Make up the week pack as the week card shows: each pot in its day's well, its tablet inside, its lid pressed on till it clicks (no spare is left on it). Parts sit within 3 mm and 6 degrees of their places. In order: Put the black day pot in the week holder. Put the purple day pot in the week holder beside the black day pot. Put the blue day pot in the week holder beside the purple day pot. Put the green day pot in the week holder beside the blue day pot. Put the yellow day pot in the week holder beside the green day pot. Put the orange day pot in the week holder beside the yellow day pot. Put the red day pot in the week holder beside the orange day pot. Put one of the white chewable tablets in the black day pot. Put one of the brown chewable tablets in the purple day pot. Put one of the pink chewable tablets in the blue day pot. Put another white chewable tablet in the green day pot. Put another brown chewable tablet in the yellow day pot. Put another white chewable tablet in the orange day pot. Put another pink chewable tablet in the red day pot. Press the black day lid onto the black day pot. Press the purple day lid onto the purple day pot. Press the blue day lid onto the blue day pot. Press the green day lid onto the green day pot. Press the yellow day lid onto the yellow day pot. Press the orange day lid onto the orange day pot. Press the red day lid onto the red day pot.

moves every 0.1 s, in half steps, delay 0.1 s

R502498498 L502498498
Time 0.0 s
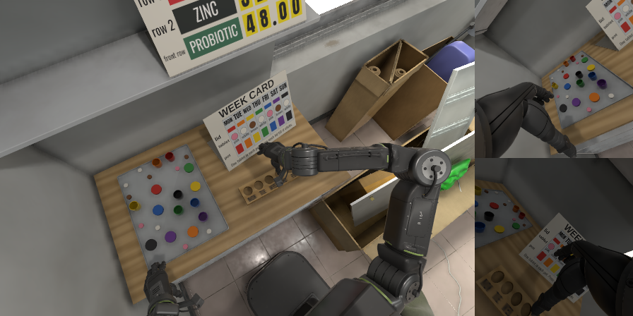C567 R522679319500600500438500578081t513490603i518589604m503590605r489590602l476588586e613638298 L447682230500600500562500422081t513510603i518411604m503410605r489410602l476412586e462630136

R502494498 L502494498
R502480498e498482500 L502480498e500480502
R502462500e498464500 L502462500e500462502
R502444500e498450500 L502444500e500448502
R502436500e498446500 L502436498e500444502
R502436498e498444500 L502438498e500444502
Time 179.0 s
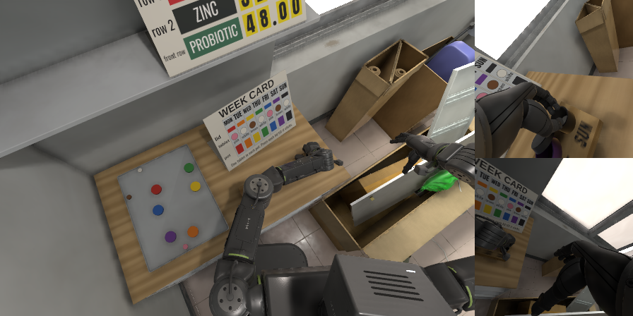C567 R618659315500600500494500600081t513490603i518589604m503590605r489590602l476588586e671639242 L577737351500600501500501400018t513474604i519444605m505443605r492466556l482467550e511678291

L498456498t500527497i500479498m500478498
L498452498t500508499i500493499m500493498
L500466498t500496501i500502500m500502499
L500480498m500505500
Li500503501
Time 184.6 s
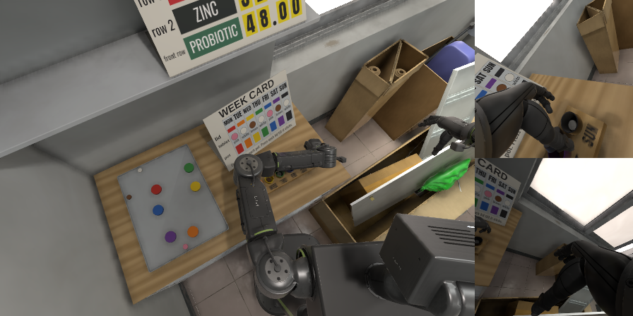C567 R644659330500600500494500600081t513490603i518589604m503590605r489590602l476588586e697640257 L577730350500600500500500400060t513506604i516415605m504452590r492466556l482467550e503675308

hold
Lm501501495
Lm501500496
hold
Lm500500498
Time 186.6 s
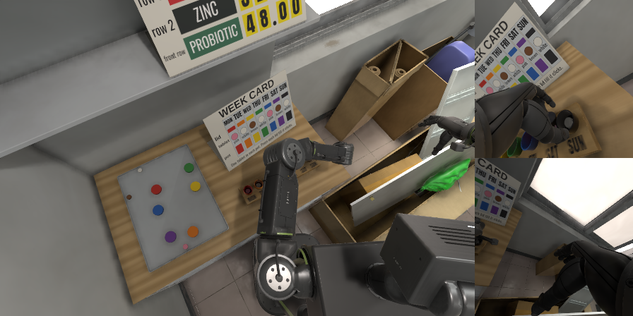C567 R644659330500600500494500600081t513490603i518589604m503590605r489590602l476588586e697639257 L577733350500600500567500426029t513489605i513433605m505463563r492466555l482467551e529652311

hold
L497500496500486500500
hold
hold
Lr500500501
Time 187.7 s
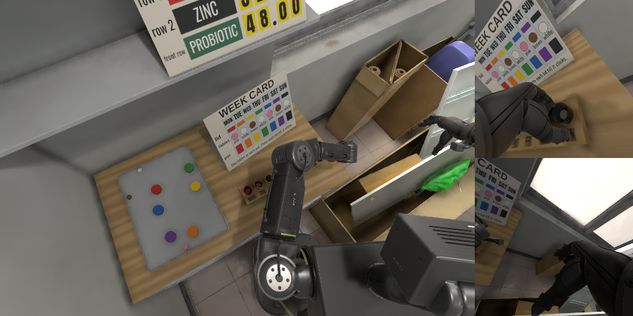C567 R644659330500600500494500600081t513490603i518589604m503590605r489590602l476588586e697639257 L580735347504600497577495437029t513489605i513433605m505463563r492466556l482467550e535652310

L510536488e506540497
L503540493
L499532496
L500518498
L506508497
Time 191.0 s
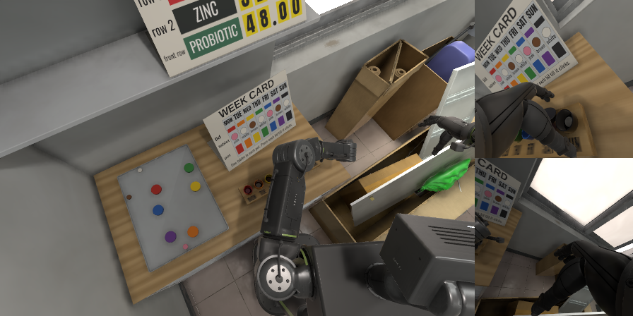C567 R644659330500600500494500600081t513490603i518589604m503590605r489590602l476588586e697639257 L577734350500600499577499436081t513509603i519412605m505411605r492466556l482467550e535650310

L473494511466528492500t500495500i501504499m500505500e443524510
L473494511466528492500i501501499m500502500e450528506
L475494510464528494500
L475496510464528494500i500501500e478510502
L475496510464528494500e488500500
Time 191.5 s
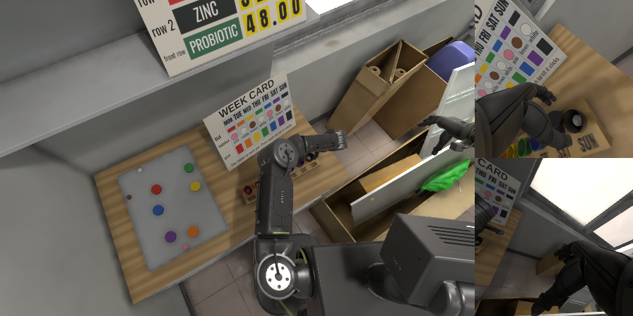C567 R644659330500600500494500600081t513490603i518589604m503590605r489590602l476588586e697639257 L572733352502597475562479425064t513499604i520422605m505422605r492466556l482467550e524654312

L475496510466528492500e492506501
L475496510466530492500e496510501
L475496508466530492500
L477498508466528494500
L483510497477520496500
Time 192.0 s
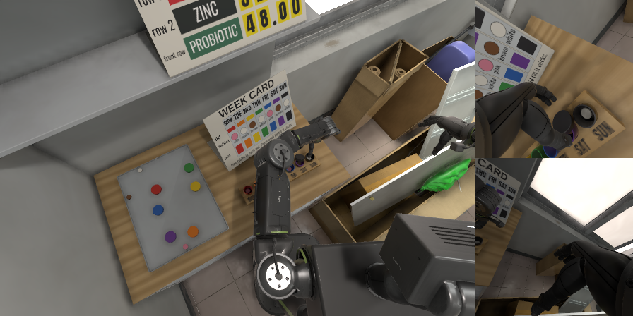C567 R644659330500600500494500600081t513490603i518589604m503590605r489590602l476588586e697639257 L567732353499587451544456422064t513499604i520422605m505422605r492466556l482467550e522656312

L490524488488510498500
L495524485
hold
hold
hold
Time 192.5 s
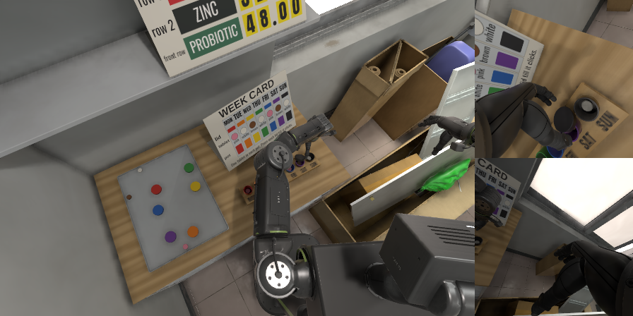C567 R644659330500600500494500600081t513490603i518589604m503590605r489590602l476588586e697640257 L566735352496581442537447423064t513499604i520422605m505422605r492466556l482467550e522660312

hold
L498510488t500495500i500503500m500503500
L497520482t500490500i500509500m500508500e502498500
L497522482t500486500i500512500m500512500
L498514486t500487500i500512500m500512500
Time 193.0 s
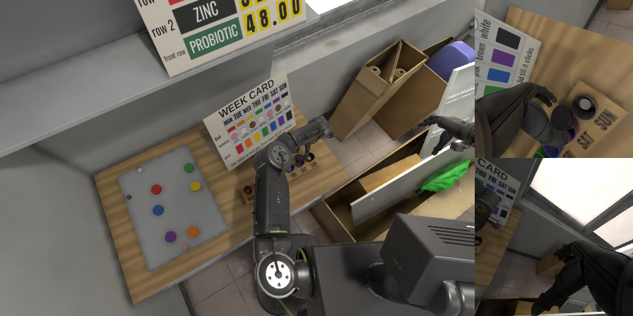C567 R644659330500600500494500600081t513490603i518589604m503590605r489590602l476588586e697639257 L565738351496581442537447423052t513492604i520428605m505427605r492466556l482467550e522660312

L499508492t500489500i500512500m500512500
Lt500499500i500501500m500500499r500500499
Lt501492499i499501500m500501499r500500498l500500499
Lt501485497i499503499m500502498r500500497l501500498
Li499505499m500504499
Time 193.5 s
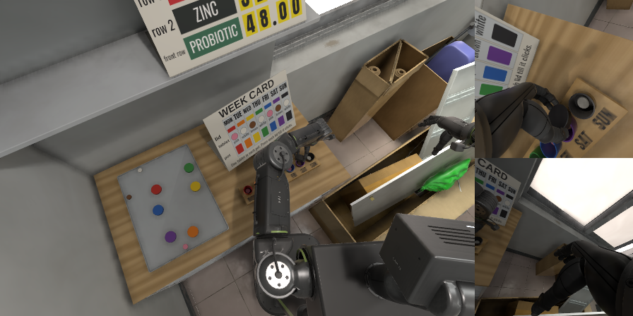C567 R644659330500600500494500600081t513490603i518589604m503590605r489590602l476588586e697639257 L565739350496581442537447423041t513488604i520434606m505434605r492466555l482467549e522660312

Lt501483497i499508499m500507499r500500498l501499498
L498496500t502484498r500500498l500500498
L497488507r499500498l500500498
L498466512r499500498l500500498
L501450516502502500500r500500498
L510456510514506498500
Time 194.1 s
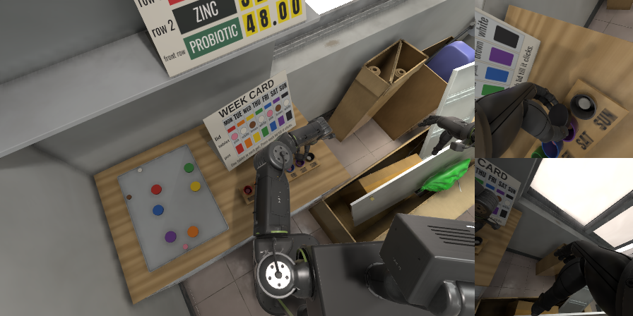C567 R644659330500600500494500600081t513490603i518589604m503590605r489590602l476588586e697639257 L565737351496581442537447423039t513486605i520434605m505434605r492466551l482467546e522659312

L516476501527512493500t500485497i499509499r500499498l500499498
L521492492537516492500
L524500488541518491500e480466499
L526502485541518489500e486466498
L526504485541518489500t501485497r500499499l500499499e484482499
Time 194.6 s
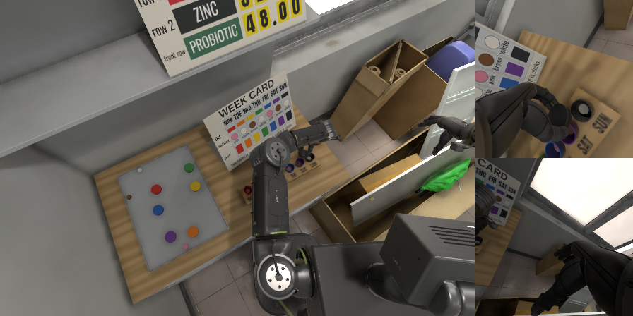C567 R644659330500600500494500600081t513490603i518589604m503590605r489590602l476588586e697639257 L569733352495591458529462412039t513486604i520434606m505434605r492465549l482466544e519652312

L526504485541520489500e480500499
L526504483541520491500e478514500
Re500498500 L526506485541520489500e480528499
L524506486539518489500e482532501
L518504489527512491500e486528498
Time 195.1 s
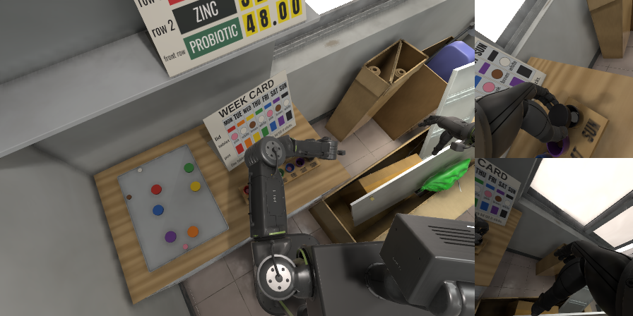C567 R644659330500600500494500600081t513490603i518589604m503590605r489590602l476588586e697639257 L575734351497599488514488402039t512486604i520434606m505434605r492465548l482465543e515651312

L509500492515506495500
hold
hold
hold
hold
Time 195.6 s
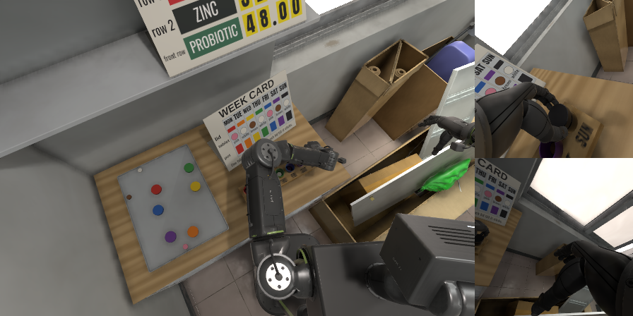C567 R644659330500600500494500600081t513490603i518589604m503590605r489590602l476588586e697639257 L577734350500600500508500400039t512486604i520434606m505434605r492465548l482465543e513655312

L498500498t503474493i498514497m500512497l500500501
L498504498t504462486i498521495m500519494
L498506498t505460484i498522494m500520493
L500510498t505460483i498523494m500521493r500499499
L500512498l500500499
L498514498
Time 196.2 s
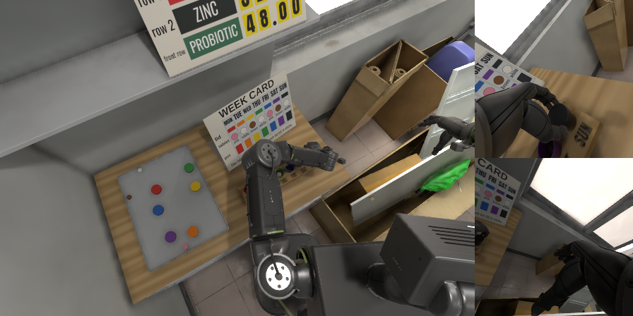C567 R644659330500600500494500600081t513490603i518589604m503590605r489590602l476588586e697639257 L577736350500600500508500400037t513485604i521435605m505435605r492464547l481465544e513656312

L498512498i496523494
L498512498
L498514498
L498514498
L498516498
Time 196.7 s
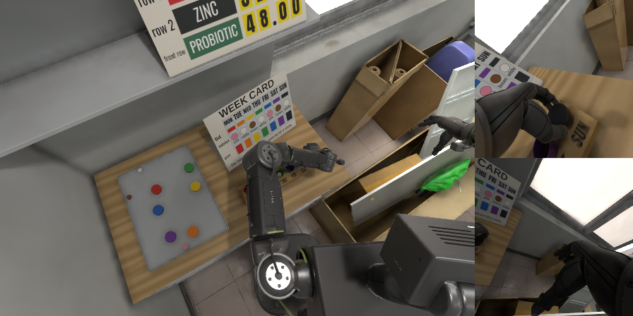C567 R644659330500600500494500600081t513490603i518589604m503590605r489590602l476588586e697639257 L577738350500600500508500400038t513485604i521435605m505435605r492464547l481465543e514658312

L498520498
L498524498
hold
hold
L498500500
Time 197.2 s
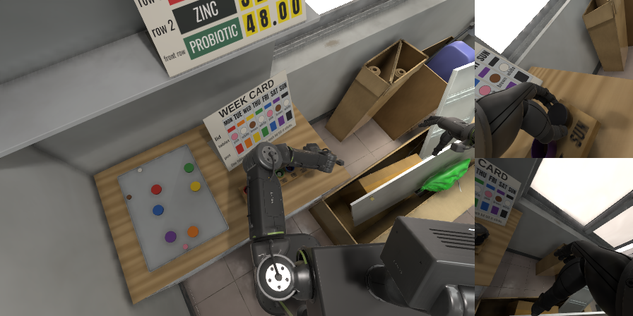C567 R644659329500600500494500600081t513490603i518589604m503590605r489590602l476588586e697639257 L577739350500600501508501400037t513485604i520435605m505435605r492464547l481465543e514659312

hold
hold
hold
hold
hold
L497502496t502474493i499513498m500512497
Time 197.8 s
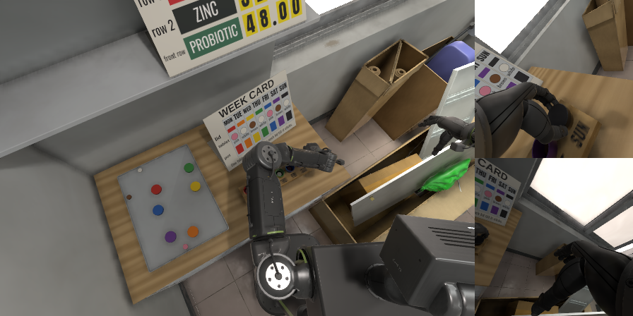C567 R644659330500600500494500600081t513490603i518589604m503590605r489590602l476588586e697639257 L577739350500600500508500400038t513486604i520436605m505436605r492464547l481465543e514658312

Lt500495500i500502500m500502500
Lt500501500i500499500m500499500
L497500496t500501500i499499500m500499500
L497496496t500501500i499498500m500498500
L497490496t500502500i500498500m500498500
L498478498t500508500i500493500m500493500r500501502l500501502
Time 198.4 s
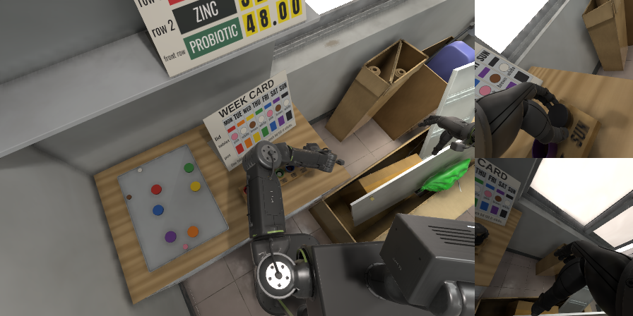C567 R644659330500600500494500600081t513490603i518589604m503590605r489590602l476588586e697639257 L577739350500600500508500400043t513488604i520433605m504433605r492464547l481465543e513658312

L495466497t500512500i500488500m501488500r500501503l500501503
L480470489t500510500i500490500r500502506l501502505
L456482481500498500500t500505500i500496500m501495500l501501503
L426494470500496500500t500501500r500500503l500500503e438484492
L402498460500494500500m500501500r500500502l500500501e420478485
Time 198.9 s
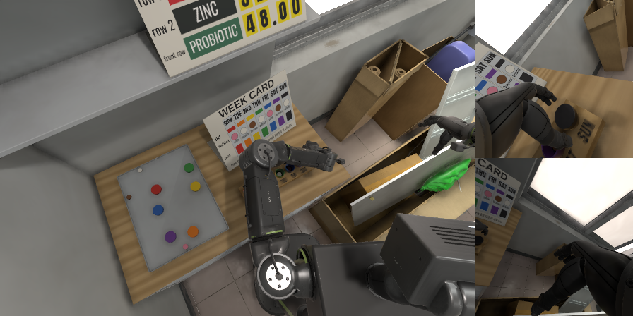C567 R644659330500600500494500600081t513490603i518589604m503590605r489590602l476588586e697639257 L575734349500600500508500400066t513500604i520422606m505421605r492466552l482467547e509655311

L384500451500492500500l500500501e405480478
L373500444500492500500r500501502l500500501e393484467
L366500440498492500500e385488457
L363500436498492500500l501501502e383486447
L365498436498492500500e384486437
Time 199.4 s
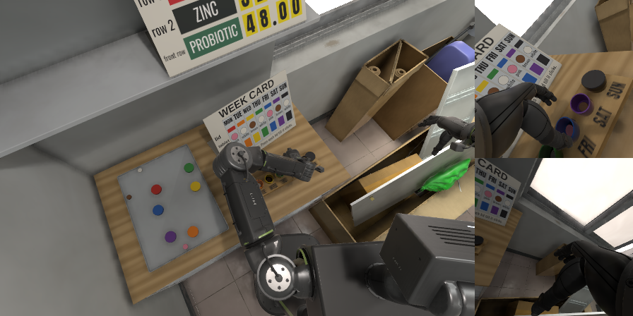C567 R644659330500600500494500600081t513490603i518589604m503590605r489590602l476588586e698639257 L551734339501600501513501401065t513500604i520422606m505422605r492466555l481467549e489652306

L365500434498492500500e388492426
L367500433498490500500
L367500431498490500500e380518389
L369500431500492500500e375536363
L368502429500492500500e383550333
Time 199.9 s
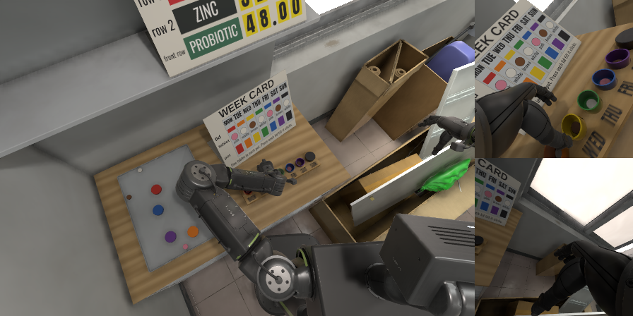C567 R644659330500600500494500600081t513490603i518589604m503590605r489590602l476588586e698639257 L524734326501600500519500402065t513500604i520422606m505422605r492466555l482468550e464650289

L370502427500492502500e395548313
L370500427500490502500e420538305
L370500427500490502500
L370500425500492502500
L372500424498492502500
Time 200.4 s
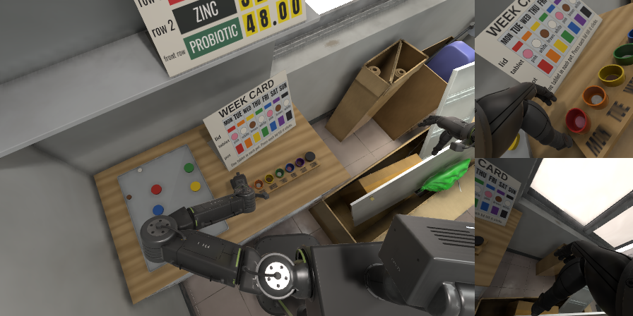C567 R644659330500600500494500600081t513490603i518589604m503590605r489590602l476588586e698639257 L497734312501600501525500403065t513500604i520422606m505422605r492467555l482468550e443659251

L371500422498492502500
L373500422500490500500
L375498420500490500500
L377498419500490500500
L376498417500492502500
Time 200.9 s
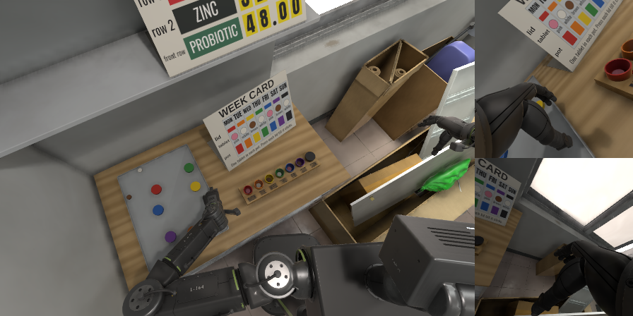C567 R644659330500600500494500600081t513490603i518589604m503590605r489590602l476588586e697639257 L470734296501600500531500405065t513500604i520422606m505422605r492467555l482468550e444656214

L376498417500492502500
L378498415500492502500
L378498415500490500500
L380502415500490500500
L387518420500492502500
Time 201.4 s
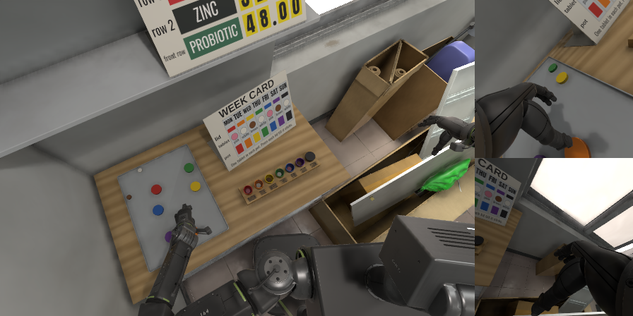C567 R644659330500600500494500600081t513490603i518589604m503590605r489590602l476588586e697639257 L445734279501600500536500407065t513500604i520422606m505422605r492467555l482468550e452645197

L398536426500494502500
L419550439500494502500
L441554453
L467540473
L485520486
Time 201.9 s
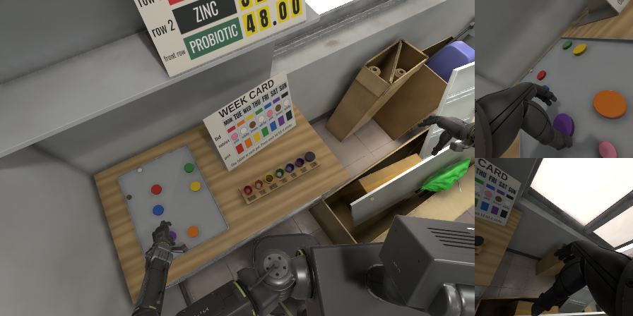C567 R644659330500600500494500600081t513490603i518589604m503590605r489590602l476588586e697639257 L425741264500600500541500409065t513500604i520422606m505422605r492467555l482468550e452642198

hold
hold
hold
hold
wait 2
L502500502
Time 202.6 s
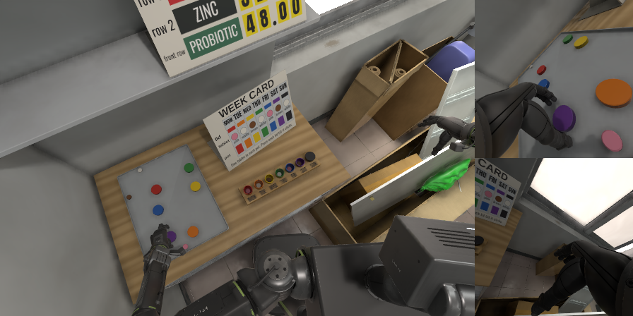C567 R644659330500600500494500600081t513490603i518589604m503590605r489590602l476588586e697639257 L423744263500600500541500409065t513500604i520422606m505422605r492466555l482468550e452644198

hold
hold
L502498500
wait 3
L502512500t500494500i499504500m500506500
L502524500t500489500i499510500m500511500
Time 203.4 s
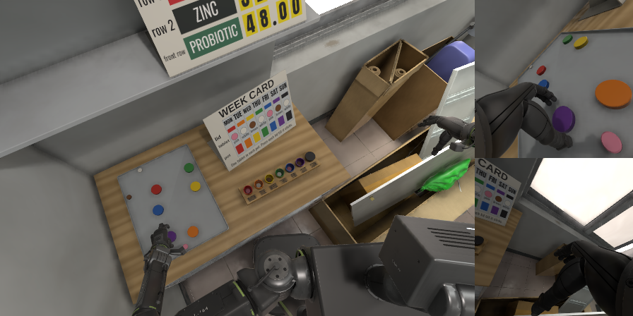C567 R644659330500600500494500600081t513490603i518589604m503590605r489590602l476588586e697639257 L423744263500600500541500409065t513500604i520422606m505422605r492467555l482468550e452644198

L502526500t500488500i500510500m500512500
L500518500t500489500i500510500m500512500
Lt500489500i500511500m500511500
L502504498t500499500i500500499m500501500
Lt500493499i500501499m500502499r500500499l500499499
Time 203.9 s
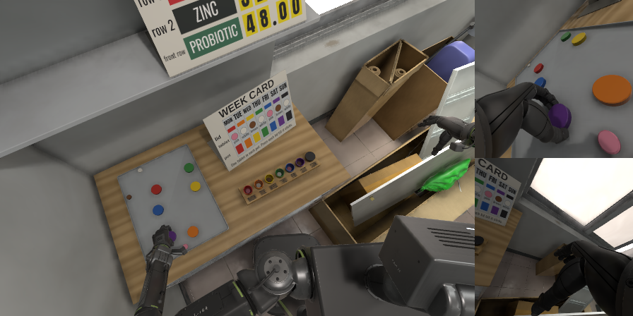C567 R644659330500600500494500600081t513490603i518589604m503590605r489590602l476588586e697639257 L423748263500600500541500409041t513489605i520435606m505435606r492467555l482468550e452648197

Lt501486498i499503499m500504498r500500497l500500498
Lt501485497i499506499m500507498
L500500500t501484497i499508499m500509498l501500498
L500496500m500510498r500500498l501500498
L502486502t501485498r500500498
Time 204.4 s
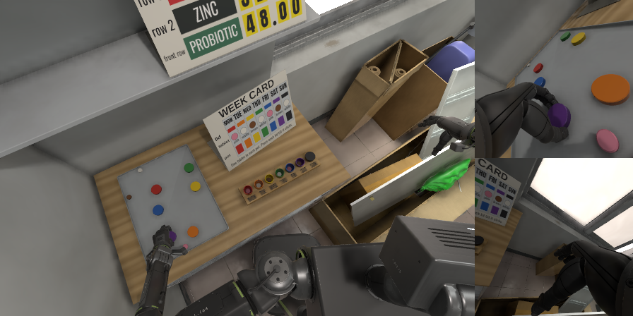C567 R644659330500600500494500600081t513490603i518589604m503590605r489590602l476588586e697639257 L423748263500600500541500409040t513487604i520435605m505435605r492467552l483467548e452648197

L516464511500502500500r500500498l500500498
L537442526500504500500
L560432545500508500500m500509498r500500498l500500498
L581436559500510500500
L599456572500512500500
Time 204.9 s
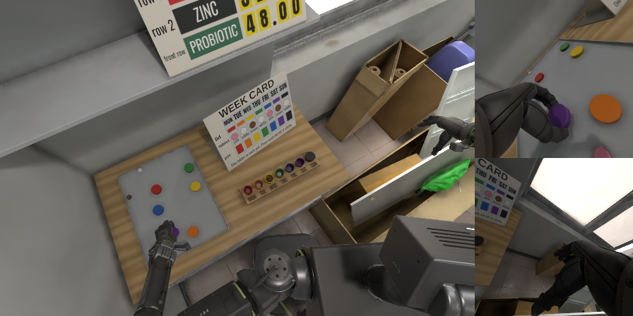C567 R644659330500600500494500600081t513490603i518589604m503590605r489590602l476588586e697639257 L430739268500600500539500408040t513488604i520435605m505435605r492467550l482467545e453643197

L611478579500514500500t501484497r499499499l500499499
L617492582502516498500
L619498581502516498500
L621498581502516500500
L621496581500516500500r500499499l500499499
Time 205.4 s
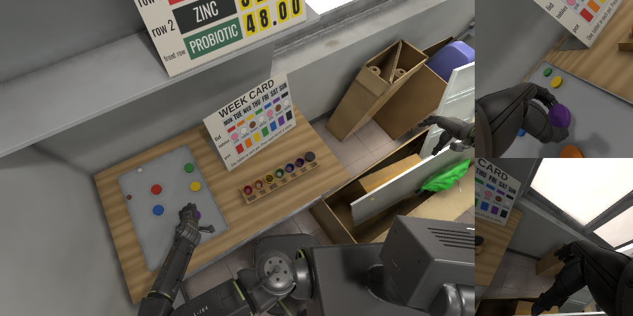C567 R644659330500600500494500600081t513490603i518589604m503590605r489590602l476588586e697639257 L453735285500600500529500404040t513488604i520435605m506435605r491466548l482466544e450648200

L623496579500516500500
L623498577500516500500
L624498574502516500500
L626498572502516500500
L627498570500516498500
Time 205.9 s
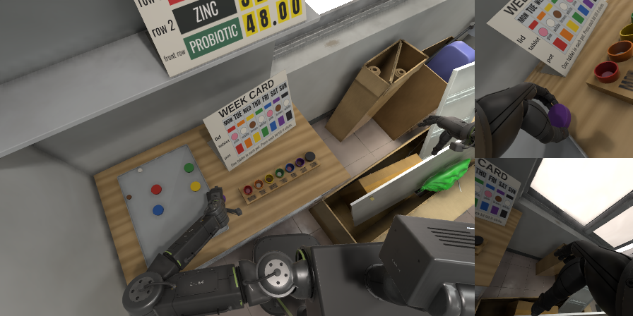C567 R644659330500600500494500600081t513490603i518589604m503590605r489590602l476588586e697639257 L478735301500600500518500402040t513488604i520435605m506435605r492465547l482465543e443656221

L627498570500514498500r500499499
L627498568500514500500e523514671
L629498565502516500500
L629498565502516500500
L630498563502516500500
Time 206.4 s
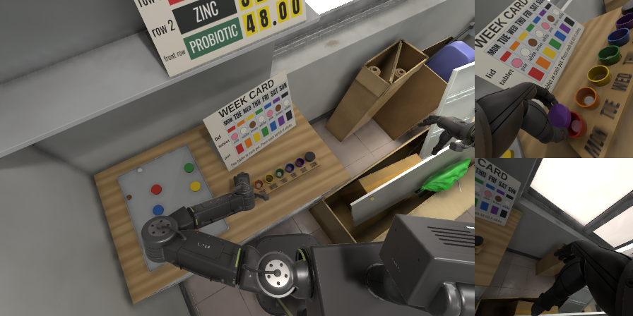C567 R644659330500600500494500600081t513490603i518589604m503590605r489590602l476588586e697639257 L505735316500600500507500400040t513488604i520435605m506435605r492464547l482465543e445660256

L632498561500516500500e579518641
L632498559500516500500e587510631
L632498559502516498500e595510618
L631498557502514498500e601508607
L633498557502514498500
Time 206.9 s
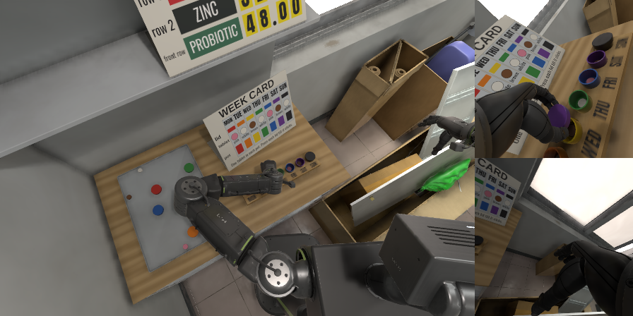C567 R644659330500600500494500600081t513490603i518589604m503590605r489590602l476588586e697639257 L532735330500600499496499400039t513487604i520436605m506435605r492464547l482465543e461663285

L633498555502514500500
L626498550502514500500
L613498544502514500500e596508555
L591496533502512498500
L565496524
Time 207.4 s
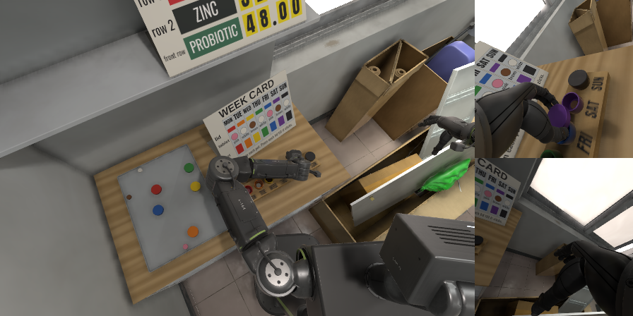C567 R644659330500600500494500600081t513490603i518589604m503590605r489590602l476588586e697639257 L559735341500600500486500401039t513487604i520436605m506435605r492464547l482465543e483666302

L537498514
hold
L504498501500502500500
L498498498
hold
